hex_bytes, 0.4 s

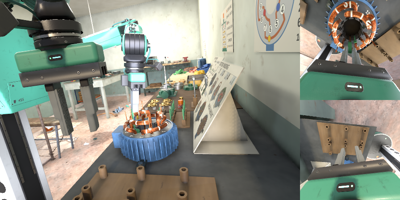R -126 90 262, 1 100 0, -100 1 -4, 32. L -75 159 575, -15 99 -5, 29 0 -96, 14. Base. Camera 1122, -3 23 97, 99 13 0

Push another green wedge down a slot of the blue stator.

800800800800800800B4780D7FA862800800800FFF800800800
